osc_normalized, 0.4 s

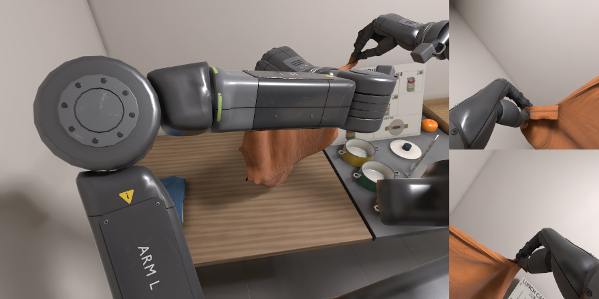R 530 -295 481, 60 15 -79, 77 18 62, 0, tips 14 39 125, 24 47 124, 6 52 126, -10 43 56, -22 42 51. L 455 -19 488, 63 15 -76, -74 -18 -65, 0, tips 14 -36 125, 25 -47 125, 7 -50 126, -10 -43 56, -22 -41 51. Base. Camera 26 193 764, 70 -18 -69, -29 -96 -4

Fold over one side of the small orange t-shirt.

[0.000, 0.000, 0.000, 0.000, 0.000, 0.000, 1.00, 0.000, 0.000, 0.000, 0.000, 0.000, 0.000, 0.000, 0.000, 0.000, 0.000, 0.000, 0.000, 0.000, 0.000, 0.000, 0.003, 0.003, -0.001, 0.000, 0.001, 0.008, 1.00, 0.000, 0.000, 0.000, 0.000, 0.000, 0.000, 0.000, 0.000, 0.000, 0.000, 0.000, 0.000, 0.000, 0.000, 0.000, 0.000, 0.000, 0.000]
